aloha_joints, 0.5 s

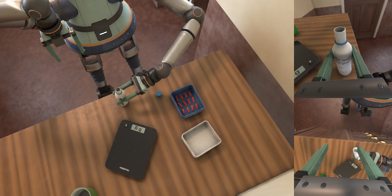R joints 146 38 -106 108 -43 97 -113, 315 -148 283, 0 0 -100, 0 100 0, 80. L joints 72 37 -87 94 139 -34 108, 452 -51 71, 0 -94 -34, -100 0 0, 41. Torso joints 335. Camera 860 -26 937, -38 10 -92, 39 92 -6
[1.255, 0.643, -1.514, 1.644, 2.423, -0.595, 1.892, 0.52, 2.546, 0.671, -1.842, 1.885, -0.753, 1.699, -1.979, 1.00, 0.335]

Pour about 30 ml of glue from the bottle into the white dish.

[1.289, 0.655, -1.512, 1.664, 2.420, -0.596, 1.929, 0.44, 2.547, 0.671, -1.842, 1.886, -0.752, 1.699, -1.979, 1.00, 0.335]
